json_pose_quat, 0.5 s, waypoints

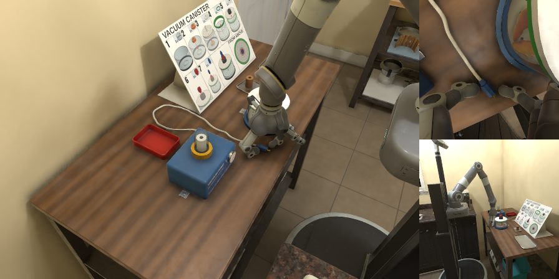R 449 81 4, -1 -2 -100, -55 -83 3, 36, tips 0 -31 158, 30 124 158, 0 29 160, -30 122 159. Base. Camera 246 751 776, 35 -59 -73, -86 -51 0
{"arm": {"position": [0.449, 0.081, 0.004], "rotation": [0.012, 0.957, -0.289, -0.003], "gripper": 0.036, "thumb": [0.000, -0.031, 0.158], "index": [0.030, 0.124, 0.158], "middle": [0.000, 0.029, 0.160], "ring": [-0.030, 0.122, 0.159]}, "base": [0.000, 0.000, 0.000]}

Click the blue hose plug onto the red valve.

{"arm": {"position": [0.451, 0.080, 0.004], "rotation": [0.013, 0.957, -0.289, -0.003], "gripper": 0.026, "thumb": [0.000, -0.029, 0.158], "index": [0.030, 0.125, 0.157], "middle": [0.000, 0.021, 0.160], "ring": [-0.030, 0.124, 0.157]}}
